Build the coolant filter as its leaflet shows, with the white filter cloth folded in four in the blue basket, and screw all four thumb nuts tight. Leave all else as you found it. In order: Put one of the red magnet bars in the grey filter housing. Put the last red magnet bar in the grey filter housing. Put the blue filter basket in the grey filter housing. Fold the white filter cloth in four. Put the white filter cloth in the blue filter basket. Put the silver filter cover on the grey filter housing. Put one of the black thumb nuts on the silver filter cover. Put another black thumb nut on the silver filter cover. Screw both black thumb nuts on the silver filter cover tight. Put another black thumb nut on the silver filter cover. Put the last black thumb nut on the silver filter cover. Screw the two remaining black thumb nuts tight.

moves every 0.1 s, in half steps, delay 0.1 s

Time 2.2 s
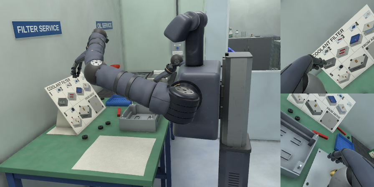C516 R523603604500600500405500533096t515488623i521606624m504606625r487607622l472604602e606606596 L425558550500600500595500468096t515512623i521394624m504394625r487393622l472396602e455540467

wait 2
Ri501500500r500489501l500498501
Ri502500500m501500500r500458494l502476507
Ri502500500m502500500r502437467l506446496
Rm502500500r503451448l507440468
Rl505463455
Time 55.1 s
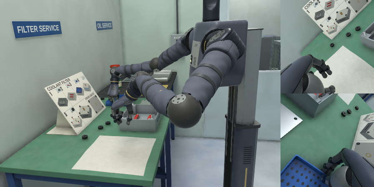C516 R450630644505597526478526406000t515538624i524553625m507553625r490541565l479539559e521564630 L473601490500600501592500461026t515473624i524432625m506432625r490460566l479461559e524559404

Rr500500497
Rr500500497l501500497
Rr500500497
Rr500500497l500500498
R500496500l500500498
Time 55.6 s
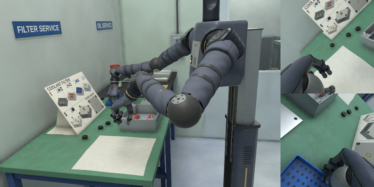C516 R450630644505597525479526406000t514538624i522551626m501551624r490540560l479539555e521564630 L473601490500600501592500461026t515473624i524432625m506432625r490460566l479461559e524559404

R500486500t504529486r500501497l500500498
R500472498
R506448484
R511428467t503528486i498485493r499501499l500501499
R522426442
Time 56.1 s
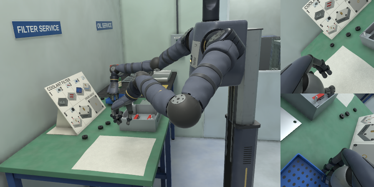C516 R450624643505597525479526406000t515538624i522552626m502551624r490541557l479539552e523563632 L473601490500600501592500461026t515473624i524432625m506432625r490460566l479461559e524559404

R528436420
R531448409t502529487i496487494r500501499l500501499
R532456405
R534464403
R534468401t501529486i498485493r500501500l500501500
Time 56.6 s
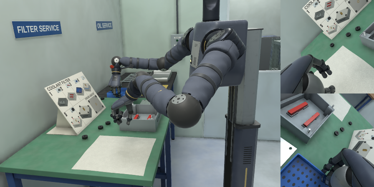C516 R457609623505596526478526406000t514538624i521552626m502550624r490542556l478541551e534565638 L473601490500600501592500461026t515473624i524432625m506432625r490460566l479461559e524559404

R534470399500498498500
R534474399
R537478397i503483493
R537480397
R536482399t500528486m503491495
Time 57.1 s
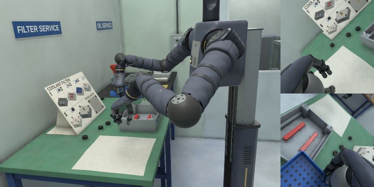C516 R466601596505596526480526406000t514538624i518553625m502550623r490543556l478542551e535569636 L473601490500600501592500461026t515473624i524432625m506432625r490460566l479461559e524559404

R536486399
R537490397i498486493
R537494397
R539500397i498487494m502491496
R541508398500498500500
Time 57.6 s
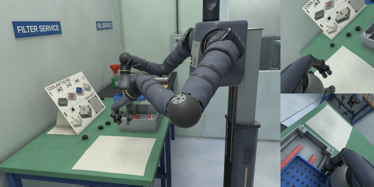C516 R476598569505597526479526406000t514538624i522551625m504551624r490543556l478542551e530575628 L473601490500600501592500461026t515473624i524432625m506432625r490460566l479461559e524559404

R540518402
R539530411t499529486m498492495
R533540437i496490495
R522540464t501529486m498489494
R511526487
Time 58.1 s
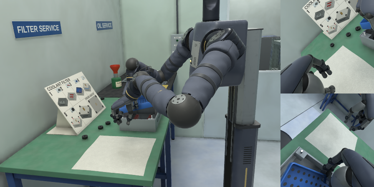C516 R486605545505597526480526405000t512538624i523549625m506553625r490543556l478542551e527583616 L473601490500600501592500461026t515473624i524432625m506432625r490460566l479461559e524559404

Rt503528487i498488494
R500500500
hold
R500496498
R500488498502502502500
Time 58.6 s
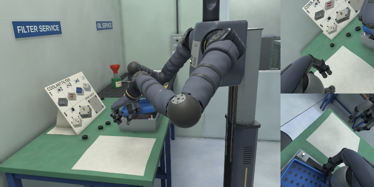C516 R487608544505597525480526405000t513538624i524550624m507552625r490543556l478542551e529584615 L473601490500600501592500461026t515473624i524432625m506432625r490460566l479461559e524559404

R502484498504506504500
R502492498507510509500
R500504498509514513500
R500518498509514513500t503529486i496489495
R502524498507510509500
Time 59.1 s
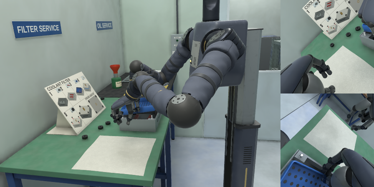C516 R487607544501596529472528408000t513538624i524550624m507553625r490543556l478542551e528585614 L473601490500600501592500461026t515473624i524432625m506432625r490460566l479461559e524559404

R502516500
hold
hold
Rt504529486
hold
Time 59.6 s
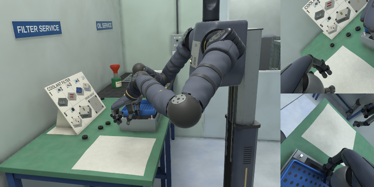C516 R487610544498595531466529410000t513538624i524550625m507553625r490543556l478542551e530586614 L473601490500600501592500461026t515473624i524432625m506432625r490460566l479461559e524559404

R500500500502502504500
R500500500503504506500
R502500500503504506500
R502498500503504506500
R500498500504502504500t505529486
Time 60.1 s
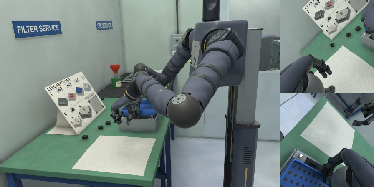C516 R487610544496595532464528411000t513538624i524550625m507553625r490543556l478542551e531586614 L473601490500600501592500461026t515473624i524432625m506432625r490460566l479461559e524559404

hold
hold
hold
R500500500502498498500
R500500500502496496500
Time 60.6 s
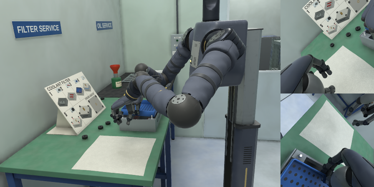C516 R487610544494594533462529412000t514538624i524550625m507552625r490543556l478542551e531586614 L473601490500600501592500461026t515473624i524432625m506432625r490460566l479461559e524559404

hold
R500498500
hold
hold
Rt506530486m498489494
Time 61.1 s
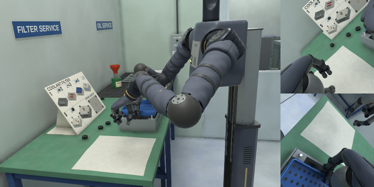C516 R487610544495594534464530411000t514538624i524550625m507552625r490543556l478542551e530586614 L473601490500600501592500461026t515473624i524432625m506432625r490460566l479461559e524559404

hold
R500502500502498498500
R500506500
R500512500
R502516500500500498500
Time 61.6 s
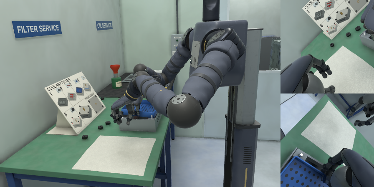C516 R487611544495594534465530411000t515538624i524551625m505552625r490543556l478542551e530586614 L473601490500600501592500461026t515473624i524432625m506432625r490460566l479461559e524559404

R502520502498500500500
R502524502494500503500
R502520504483500508500
R504512504473500511500
R503506506467500513500
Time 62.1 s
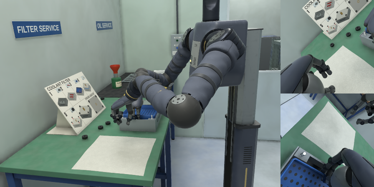C516 R487617544491597522464518408000t514539624i524550625m505553625r490543556l478542551e539587620 L473601490500600501592500461026t515473624i524432625m506432625r490460566l479461559e524559404

R503506506467500513500
R503510506467500513500
R503514506467500513500
R503514506466502515500
R503516506469502513500t506528486i496487494m500487493
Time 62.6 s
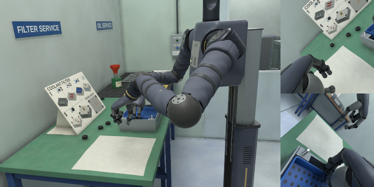C516 R487619544481598494464488407000t514540624i524550625m505553625r490543556l478542551e552584629 L473601490500600501592500461026t515473624i524432625m506432625r490460566l479461559e524559404

R502516504475500510500
R500512504481500508500
R498506502489500505500i494487494m501485492
hold
Ri493486493m501485491
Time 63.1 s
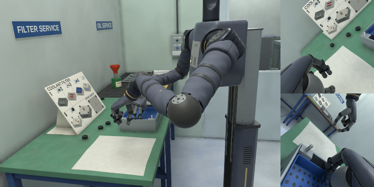C516 R487622545474594477466469411000t514540623i527550625m504554626r490543556l478542551e561580635 L473601490500600501592500461026t515473624i524432625m506432625r490460566l479461559e524559404

hold
Rt502508496i497495498m501500500l501500500
Rt501487500i504499500m501500500
Rt502488500
Rt502485501
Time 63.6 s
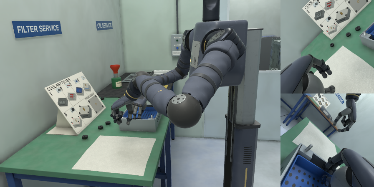C516 R487621545474594477465469412005t514532623i527551625m505554626r490543556l478542551e561580635 L473601490500600501592500461026t515473624i524432625m506432625r490460566l479461559e524559404

R502502498500500500500t498485500
Rt497492500i499500500
Rt498498500
R500500500t499502500
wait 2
R500490500
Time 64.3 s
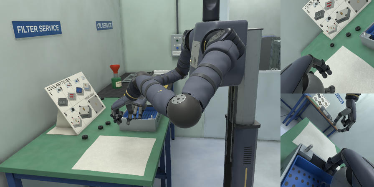C516 R487622545474594477465468412016t512522623i527551625m505554626r490543556l478542551e561580635 L473601490500600501592500461026t515473624i524432625m506432625r490460566l479461559e524559404

R500478500
R500464500e500498502
R502458500
R502462500
R500474500t500499501
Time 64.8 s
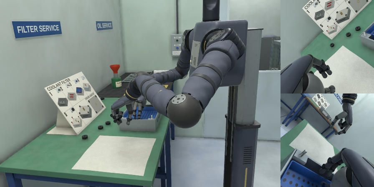C516 R487615545474594477465469412016t512522623i527551625m505554626r490543556l478542551e561579636 L473601490500600501592500461026t515473624i524432625m506432625r490460566l479461559e524559404

R498488500
R498496500
Rt500499500
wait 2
Rt500496501i502507502m500503501r500499501
Rt501487502i503523504m500515503r500494511l502497504
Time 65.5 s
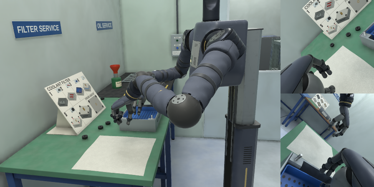C516 R487612545474594477465469411017t512520624i527551625m505554626r490543556l478542551e560579636 L473601490500600501592500461026t515473624i524432625m506432625r490460566l479461559e524559404

Rt503480501i499543501m499529503r499501541l503493524
Rt503474498i494542498m499538500r497539563l500511549
Ri495527497m499535497r494565551l493550550
Rt501488497i495515496r498555522l491564526
Rt501495499i497507498m500511497r501526501l494549500
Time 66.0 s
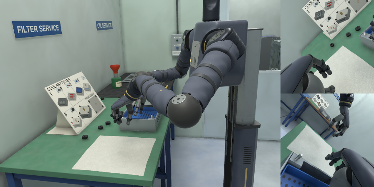C516 R487612545474594477465469411090t515493624i524599626m504595628r487574622l478553603e560579636 L473601490500600501592500461026t515473624i524432625m506432625r490460566l479461559e524559404

Rt500498500r502513498l498522493
Rr501508498l500508496
Rl500503498 Lt500501500
Lt499506502i500493502m500497502r500500502l500500501
Lt499519503i499479503m500485503r499502516l501503507
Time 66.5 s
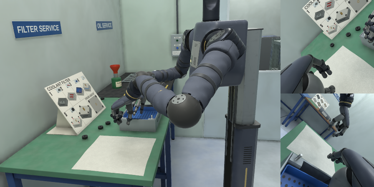C516 R487612545474594477465469412096t515488623i521605625m504606625r488606622l472603603e560579636 L473601490500600501592500461026t515473624i524432625m506432625r490460566l479461559e524559404

Lt500529501i498472501m499477503r497483545l500496532
Lt501531497i497474497m498473500r496449552l496468547
Li498482496m498476497r498435534l492437534
Lm499484497r500458510l491443510
Lr501482499l498471495
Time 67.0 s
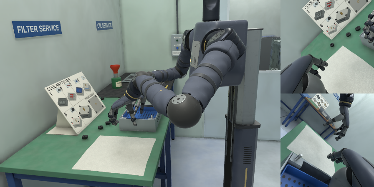C516 R487612545474594477465469412096t515488623i521605625m504606625r488607621l472604602e560579636 L473601490500600501592500461094t515509624i521398625m505401627r487415623l474430610e524559404

Lr500491498l501491496
R500498498500502500500t500510501i500494501m500494500r500494500l500496503 L500500498t500495501i500506501m500506500r500503499l501507503
R499492490500506498500t500516501i500488501m500488500r500487500l500492505 L497504494498498500500t500489501i500512500m500512500r500510499l500512503
R496486483502514498500t500515501i500490500m500488500r500488500 L493508487498496500500t500485501i500510500m500512500r500511500l500511503
R492482479504524496500t500512500i500493499m500488500r500488500l501493503 L490514479500494500500t499488500i500506498m500512500r500512500l500511500
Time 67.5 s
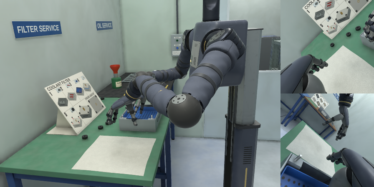C516 R487611544474594478464469412086t515497624i521597627m504600625r488600621l472600604e560580635 L473601490500600500592500461089t516506624i521403627m504400625r488403622l472410609e524559404

R490482477505532492500t500513500i500492499m500488500r500488500l501492503 L487516473t499489500i500509499m500512500r500512500l500511500
R487480475505534492500t500513500i500489500m500488500r500488500l500492503 L487518471500496500500t500488500i500512500m500512500r500512500l500505500
R483480474505534492500t500512500i500489500m500488500r500488500l500487502 L487518471500496500500t500488500i500513500m500512500r500512500l500504500
R481482472505536492500t500503500i500488500m500488500r500489500l500487500 L485518470500496502500t500490500i500511500m500512500r500505500
R481484470503536492500t500502500i500495500m500495500r500495500l500490499 L485518472500496502500t500497500i500505500m500505500r500505500
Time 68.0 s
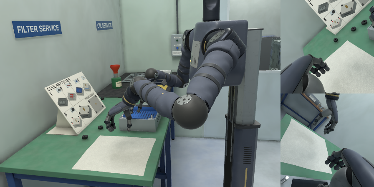C516 R484606538475596488440475424049t515517624i521581626m504580625r488580621l472586610e559592620 L470605483500600500594500465051t515486625i521420625m504419625r488421622l473423609e528558401

R481484468503534492500t500502500i500494500m500496500r500497500l500498499 L487520471t500497500i500504500m500504500r500504500
R479488468503534492500l500498500 L487520471500498500500t500501500i500501500m499500500r500503500
R479490468503536492500t500503499 L485518470500496500500t500495499i500503499m500502499
R479494468501536492500t500501500 L485518472t500499500i501500500m499500500
R479498468501534490500e467508432 L487520473500498500500t501493499i500503500m500502500
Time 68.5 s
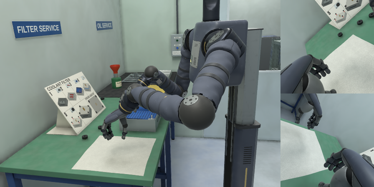C516 R479603531480598498417482448036t515521624i521572626m504572625r488573622l473576609e552602597 L466610475500600500595500468039t515481624i521428625m504427625r488427622l473425609e532558398

R481504468501534490500e457498451 L489520473500498500500t500500501i500499500m500500501
R481510470499534492500e458496462 L487520473500496500500m500501500
R483516470499534492500e463494464 L487520473t500502500i500499500
R485522472499534492500e469494467 L487520473
R487530475499536494500e477494470 L487522473500496500500
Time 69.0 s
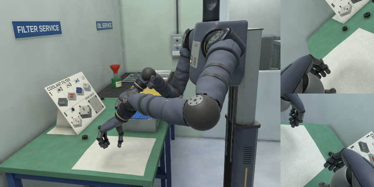C516 R474605522488599502403489477036t515521624i521572626m504572625r488573622l473575609e542602583 L462616468500600500596500471036t515479625i521428625m504428625r488427622l473425609e535558397

R490540479497536494500e493500465 L487524473
R492548481495534491500 L488522475500496502500
R495560485495534491500 L488522475500496502500
R499564488497532494500 L490522479502494500500
R503556492496526496500 L491520485
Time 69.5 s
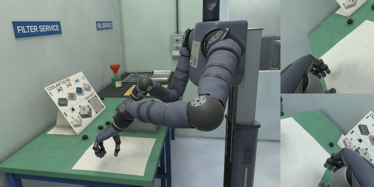C516 R471616517497600502401496510036t515521624i521572626m504572625r488573622l473575609e542602573 L459622461499600500596501474036t515479624i521428625m504428625r488427622l473425609e537558396

R502540496496518498500 L495516491500496500500
R502522500498510498500
L500502500
R500500500
hold
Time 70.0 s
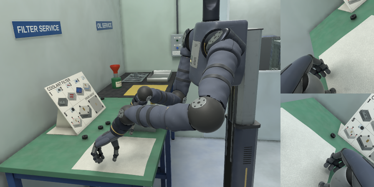C516 R472625516500600500403500524036t515521624i521572626m504572625r488573622l473575609e545603569 L458625458500600500597501476036t515479624i521428625m504428625r488427622l473425609e537559396

R500502500 L500502500
R500508500 L502508500
R500516500 L502516500
R500524500500498502500 L502524502
R500528500 L500528502
R500526502 L500526502
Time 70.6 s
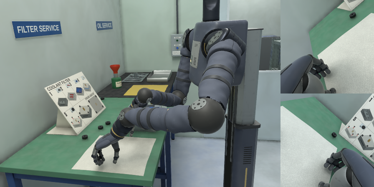C516 R472628515499600500403499524036t515521624i521572626m504572625r488573622l473575609e546603570 L458628458500600500597501476036t515479624i521428625m504428625r488427622l473425609e537560397

R500520502 L500520500
R500512500 L502514500
R500508500 L500508500
L500504500
hold
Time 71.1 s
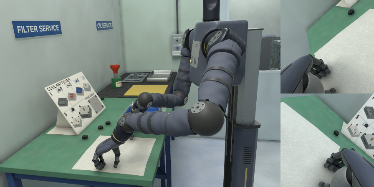C516 R472632516499600500403499523036t514521624i521572626m504572625r488573622l473575609e547604570 L458633459499600500597501476036t515479624i521428625m504428625r488427622l473425609e537563398

hold
R500506500t501505500i500494500m500495500r500495500l500495500 Lt500496500i500504500m500505500r500505500l500505500
hold
Ri500494500m500495500r500495500l500495500 Li500504500m500505500r500505500l500505500
Rt500504500i500494500m500495500r500495500l500495500 Lt500496500i500504500m500505500r500505500l500505500
Rt500504500i500494500m500495500r500495500l500495500 Lm500505500r500505500l500505500
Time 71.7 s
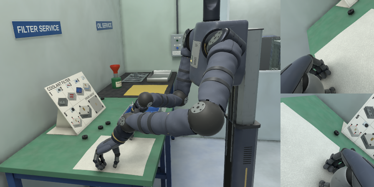C516 R472632515499600500403499523028t515524624i521566626m504567625r488568622l472570609e547604570 L458633459499600500597501476029t515476624i521432625m504433625r488432622l472430609e537563398

Rt500505500i500493500m500495500r500495500l500495500 Lt500496500i500504500m500505500r500505500l500505500
Rt500505500i500493500m500495500r500495500l500495500 Lt500496500i500504500m500505500r500505500l500505500
Rt500505500i500493500m500495500r500495500l500495500 Lt500496500i500504500m500505500r500505500l500505500
Rt500505500i500493500m500495500r500495500l500495500 Lt500496500i500504500m500505500r500505500l500505500
Rt500505500i500493499m500495500r500495500l500495500 Lt501495500i500504500m500505500r500505500l500505500
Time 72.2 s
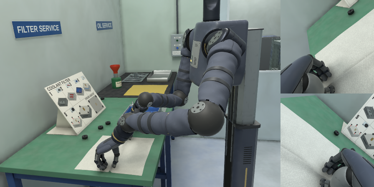C516 R472632515498600500403499523013t515530625i521557626m504559625r488560622l472562609e547604570 L458633459499600500597501476018t514472624i521438625m504440625r488440622l472438609e537563398

Rt500506500i500492498m500495500r500495500l500495500 Lt501495500i500504500m500505500r500505500l500505500
Rt500506500m500494500r500495500l500495500 Lt500495500i500504500m500505500r500505500l500505500
Rt500506500m500494500r500495500l500495500 Lt500495500i500504500m500505500r500506500l501505500
Rt500502499m500494499r500495500l501495500 Lt500495500i500504500m500505500r500506500l501505500
Rt501508498m500498499r500494500l501495500 Lt500494500i500504500m500506500r500505500l500505500
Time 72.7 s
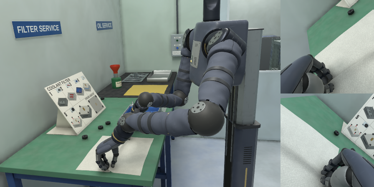C516 R472632515498600500403499523001t515535625i522550626m504551626r488552622l472553609e547604570 L458633459499600500597501476004t515466625i521445625m504448626r487449622l472447609e537563398

Rt501515496i499493498m501497498 Lt500493499i500505500l500504500
Rt502521493i498489496m501496497 Lt500496499i500505500
Rt502521492m501495497 Lt500497499i500506499m501501499
Lt500492498i499503499m501503499
Ri499488495 Lt501484496i499506498m501505498
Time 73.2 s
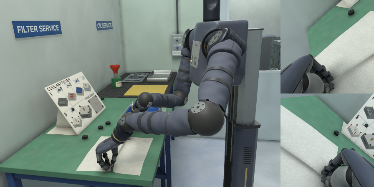C516 R472632515498600500403499523000t514537625i521550626m504551625r488547622l473549609e547604570 L458633459499600501597501476000t515466625i521449626m504452626r487453622l472451609e537563398

L500506498498500500500t501478493i499508497m501507497
Rt503520493 Lt502477492i499509496
Lm500507496
hold
Lt501479492
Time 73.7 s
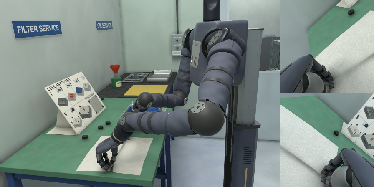C516 R472632515498600500403499523000t514537625i521550626m505551625r488547622l473549609e547604570 L458632459499600500597501476000t516463625i521448626m504451627r487453622l472451609e537563398

hold
hold
hold
hold
R500500502 L500498498
R500490502 L500488498
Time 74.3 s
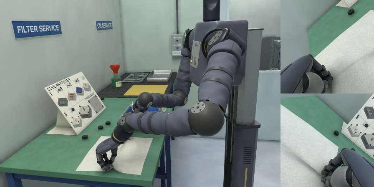C516 R472632515498600500403499523000t514537625i521550626m505551625r488547622l473549609e547604570 L458633459499600500597501476000t515456623i521448626m504455624r487453622l472451609e537563398

R498478502e488496501 L498476500e497482492
R500468500 L500468502
R500472500 L500470502
R500480500 L502480500
R500488500 L500488500
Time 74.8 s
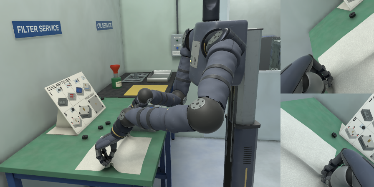C516 R472627516499600500403499523000t514537625i521551626m505550625r488547622l473549609e545603570 L458627459499600500597501476000t515456623i521448626m504455624r487453622l472451609e537559396

hold
hold
hold
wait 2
Re470492523
Re439482550
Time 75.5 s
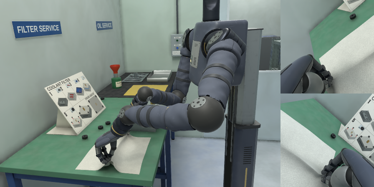C516 R472626516499600500403499523000t514537625i521551626m505550625r488547622l473549609e545603570 L458626459499600500597501476000t515456623i521448626m504455624r487453622l472451609e537559396

R498500502e424470559 L500500500
Re424462553
Re425458547
R502500500e426452541
Re426446535
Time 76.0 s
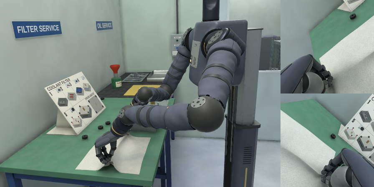C516 R472626516498600500403498523000t514537625i521551626m505550625r488547622l473549609e527595583 L458626459499600500597501476000t515456623i521448626m504455624r487453622l472451609e537559396

Re429442529
Re432438521
Re434434515
Re439430508
Re441428502
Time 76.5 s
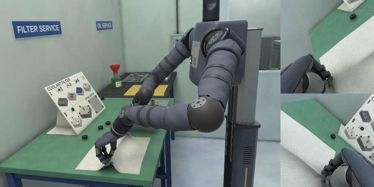C516 R472626516498600500403498523000t514537625i521551626m505550625r488547622l473549609e506576590 L458626459499600500597501476000t515456623i521448626m504455624r487453622l472451609e537559396

Re444424496
Re447422489
Re451418483
Re456416475
R508488499500502498500e468432475 L506490499500502500500
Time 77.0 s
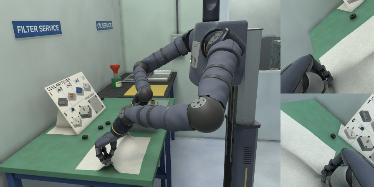C516 R472626516498600500403498523000t514537625i521551626m505550625r488547622l473549609e492555587 L458626459499600500597501476000t515456623i521448626m504455624r487453622l472451609e537559396

R521472496502504498500 L514474497500504500500
R537450492500506500500 L523450494500506500500
R552430487500508500500e488470481 L533430493500508500500
R558420486500510500500e487466473 L537420494500510500500
R558418484502510500500e489474469 L539418492500512500500
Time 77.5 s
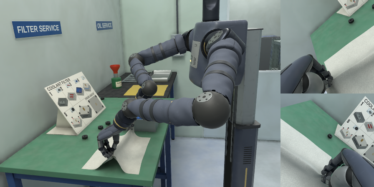C516 R479616514499600500404499528000t514537625i521551626m505550625r488547622l473549609e489548584 L462616457499600500596501472000t515456623i521448626m504455624r487453622l472451609e540553392

R558418484500510498500e488462461 L539418492500512498500
R558416484500510498500e483430452 L539418492500510498500
R560416486502510500500e486412438 L539418494500510498500
R560418484502510500500e492410437 L539418494500510500500
R535454493500508498500e497444468 L518454500500508500500
